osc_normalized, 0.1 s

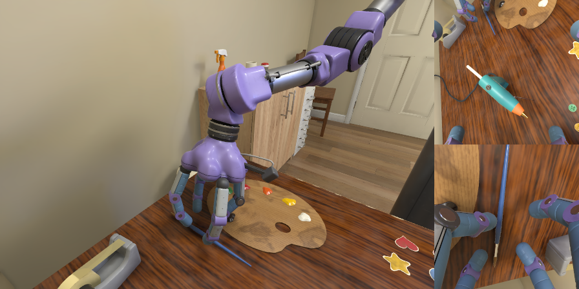R 824 -347 50, 36 3 -93, 83 -47 30, 43, tips 0 -31 178, 51 0 182, 0 32 179, -53 0 182. L 706 52 157, 24 -78 -57, -96 -29 -1, 195, tips 0 110 179, 110 0 179, 0 -110 179, -110 0 179. Camera 1020 -82 415, -59 -64 -49, -73 68 -2

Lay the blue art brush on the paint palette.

[0.001, -0.004, -0.002, 0.030, 0.014, -0.043, 0.54, 0.000, 0.000, 0.000, -0.017, 0.000, 0.002, 0.000, 0.000, 0.000, 0.024, 0.000, -0.004, 0.000, 0.000, 0.000, 0.000, 0.000, 0.000, -1.00, 0.000, 0.000, 0.000, 0.000, 0.000, 0.000, 0.000, 0.000, 0.000, 0.000, 0.000, 0.000]
